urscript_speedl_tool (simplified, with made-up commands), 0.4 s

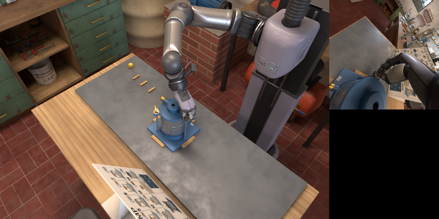R 62 718 547, -1 100 2, 45 2 -89, 0, tips 11 34 103, 18 42 103, 6 50 104, -8 33 49. Base. Camera 1755, -2 78 62, 100 3 0

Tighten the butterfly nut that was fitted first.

speedl(in_tool([-0.003, 0.009, 0.000, -0.01, 0.01, 1.68]), a=5)
rq_move(255)
set_thumb([-0.001, -0.021, 0.009])
set_index([0.003, 0.010, 0.004])
set_middle([0.000, 0.009, 0.005])
set_ring([0.000, 0.003, 0.000])
set_base([0.000, 0.000, 0.000])
